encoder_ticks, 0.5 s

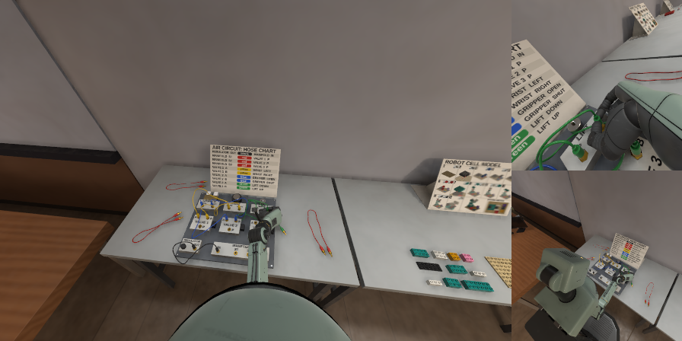R joints -2 -1 92 -31 -39 108, 671 -26 52, 74 32 -59, 34 -94 -8, 0, tips 23 43 127, 24 69 130, 8 54 76, -14 52 67. Torso joints 755. Base. Head 3 44. Camera 109 4 890, 72 4 -69, 5 -100 0
2027,2033,3100,1690,1603,3276,0,23,43,127,24,69,130,8,54,76,-14,52,67,755,0,0,2048,2082,2550

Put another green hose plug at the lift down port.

2028,2032,3100,1698,1594,3271,0,24,54,121,26,57,123,8,53,79,-14,50,70,754,0,0,2048,2083,2550
